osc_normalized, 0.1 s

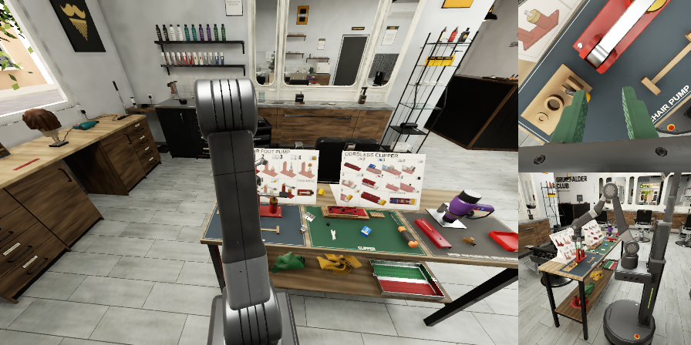R 531 -17 1004, 6 -7 -100, -80 -61 0, 34. Base. Camera -81 -7 1551, 82 -7 -57, -8 -100 0

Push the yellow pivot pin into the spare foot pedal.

[-0.018, 0.070, -0.090, -0.024, -0.013, 0.210, 0.38, 0.000, 0.000, 0.000]
